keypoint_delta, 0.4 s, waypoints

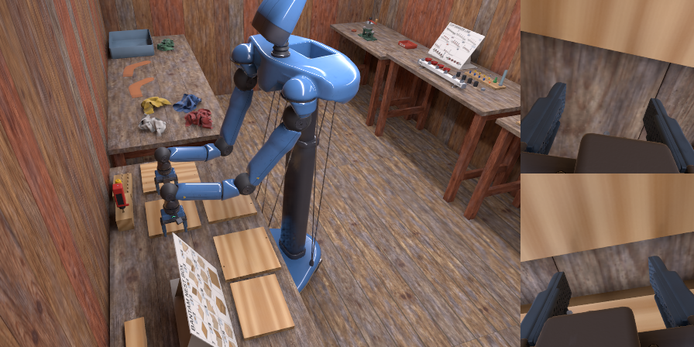R -450 1243 1527, -3 100 7, -95 0 -31, 80. L -360 1239 1235, 0 100 0, 94 0 33, 80. Base. Camera 1300, 1 60 80, 100 -2 0

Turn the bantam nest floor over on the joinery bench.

R497497509506500484506501484 L500500500 B500500500
